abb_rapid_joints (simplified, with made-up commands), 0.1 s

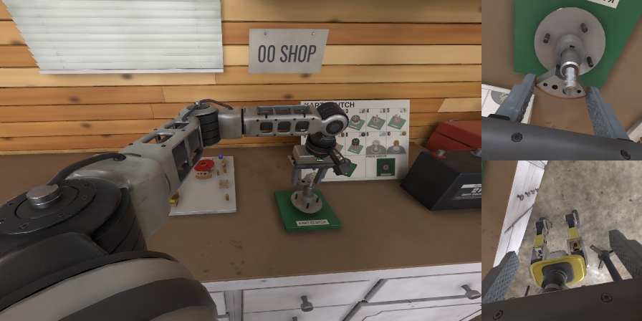R joints 137 27 -84 88 -46 115 -107, 326 -103 433, 0 0 -100, 0 -100 0, 110. L joints 86 45 -85 87 77 -93 -85, 524 270 97, 10 14 -98, -81 59 0, 62. Torso joints 452. Base. Head 50 33. Camera 97 68 446, 54 64 -54, 77 -64 0
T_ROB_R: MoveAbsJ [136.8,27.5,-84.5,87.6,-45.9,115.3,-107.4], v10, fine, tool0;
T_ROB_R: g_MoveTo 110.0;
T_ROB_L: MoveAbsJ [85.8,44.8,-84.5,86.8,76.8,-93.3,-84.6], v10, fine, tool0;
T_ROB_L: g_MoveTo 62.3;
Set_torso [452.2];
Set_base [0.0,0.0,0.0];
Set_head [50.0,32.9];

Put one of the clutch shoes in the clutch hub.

T_ROB_L: MoveAbsJ [85.6,44.8,-84.6,86.8,76.7,-93.1,-84.6], v10, fine, tool0;
T_ROB_L: g_MoveTo 52.1;
Set_base [-0.3,-0.1,0.0];
